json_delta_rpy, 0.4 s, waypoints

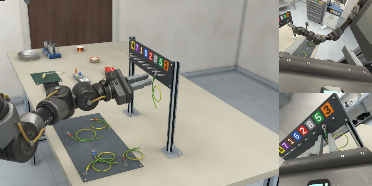R 672 -172 244, 94 -30 14, -22 -89 -40, 16. L 389 195 469, -8 -94 -34, -100 7 5, 110. Camera -66 -967 666, 61 68 -40, 75 -66 3

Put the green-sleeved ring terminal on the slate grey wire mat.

{"right": {"position": {"x": 22.5, "y": -5.8, "z": -0.3}, "rotation": {"roll": 0.4, "pitch": -0.9, "yaw": -1.1}}, "left": {"position": {"x": -0.3, "y": -0.5, "z": 0.2}}}
